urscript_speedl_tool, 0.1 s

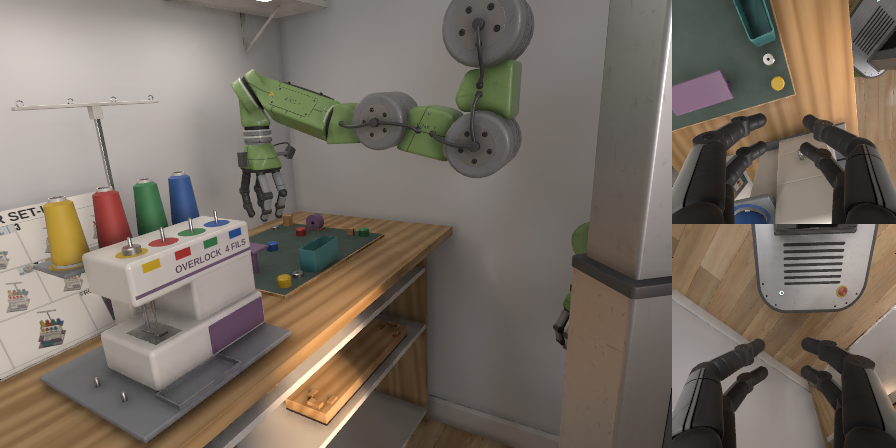R 528 586 898, 0 100 0, -99 0 -13, 40, tips 18 -28 146, 18 28 147, -18 28 147, -18 -28 147. L -174 231 949, -2 100 -3, 63 -1 -78, 40, tips 18 28 147, 18 -28 146, -18 -28 147, -18 28 147. Base. Camera 1236, -2 27 96, 100 7 0

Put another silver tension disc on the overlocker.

speedl(in_tool([0.000, 0.000, 0.000, 0.00, 0.00, 0.00]), a=5) # right
rq_move(174) # right
set_thumb([0.000, 0.000, 0.000]) # right
set_index([0.000, 0.000, 0.000]) # right
set_middle([0.000, 0.000, 0.000]) # right
set_ring([0.000, 0.000, 0.000]) # right
speedl(in_tool([0.176, -0.045, 0.155, 0.03, -0.05, -0.71]), a=5) # left
rq_move(175) # left
set_thumb([0.000, 0.000, 0.000]) # left
set_index([0.000, 0.000, 0.000]) # left
set_middle([0.000, 0.000, 0.000]) # left
set_ring([0.000, 0.000, 0.000]) # left
set_base([0.000, 0.000, 0.00])
